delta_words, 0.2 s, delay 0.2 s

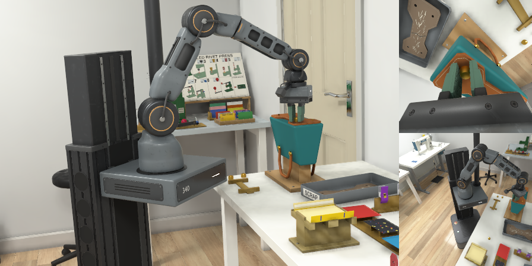R 301 304 1845, 0 100 -1, -89 0 45, 17. Base. Camera 543, -1 18 98, 100 6 0

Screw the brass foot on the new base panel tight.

R right 0 cw 56 tipright 1 close 17 B500500500
